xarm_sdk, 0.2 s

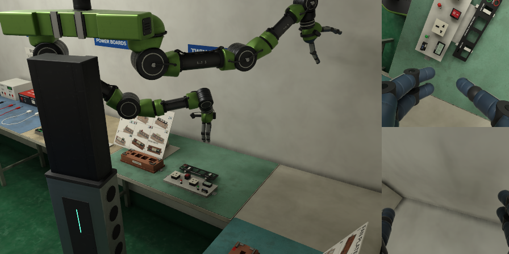R 598 -843 1542, 52 -63 -58, 37 -45 81, 126, tips 0 -75 146, 12 73 146, -12 74 147. L 442 -338 1098, -5 -1 -100, 99 10 -5, 27, tips 0 23 145, 12 -21 147, -12 -21 147. Base. Camera -1009 -793 1831, 86 32 -41, 34 -94 -2
right.set_servo_cartesian([598.2, -842.8, 1542.3, 125.6, 0.0, 39.7])
right.set_gripper_position(850)
right.move_thumb(0.0, -74.8, 145.6)
right.move_index(11.5, 73.4, 146.3)
right.move_middle(-11.5, 73.7, 146.7)
left.set_servo_cartesian([441.7, -338.5, 1097.6, -177.1, 0.5, 96.1])
left.set_gripper_position(180)
left.move_thumb(0.0, 22.6, 145.5)
left.move_index(11.5, -21.3, 146.6)
left.move_middle(-11.5, -21.3, 146.6)
base.move(0.0, 0.0, 0.0)

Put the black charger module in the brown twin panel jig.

right.set_servo_cartesian([597.4, -841.1, 1543.3, 125.6, 0.0, 39.7])
right.move_index(11.5, 73.5, 146.2)
right.move_middle(-11.5, 73.6, 146.8)
left.set_servo_cartesian([440.4, -340.7, 1090.7, -176.3, 0.0, 95.3])
left.set_gripper_position(184)
left.move_thumb(0.0, 22.8, 145.5)
left.move_index(11.5, -21.9, 146.6)
left.move_middle(-11.5, -21.9, 146.6)
